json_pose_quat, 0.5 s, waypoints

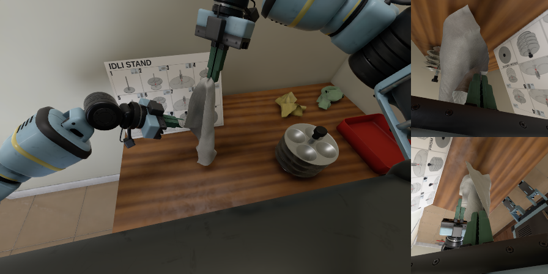R 498 -101 336, -23 25 -94, -73 -68 0, 2. L 502 -1 182, 19 -79 -59, 97 23 1, 2. Base. Camera 156 -14 563, 58 -12 -80, -20 -98 0
{"right": {"position": [0.498, -0.101, 0.336], "rotation": [0.070, -0.902, 0.394, 0.160], "gripper": 0.002}, "left": {"position": [0.502, -0.001, 0.182], "rotation": [0.360, 0.555, 0.697, -0.277], "gripper": 0.002}, "base": [0.000, 0.000, 0.000]}

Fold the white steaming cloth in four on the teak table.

{"right": {"position": [0.495, -0.105, 0.307], "rotation": [0.074, -0.893, 0.416, 0.157], "gripper": 0.000}, "left": {"position": [0.495, 0.043, 0.219], "rotation": [0.238, 0.629, 0.713, -0.199], "gripper": 0.004}}
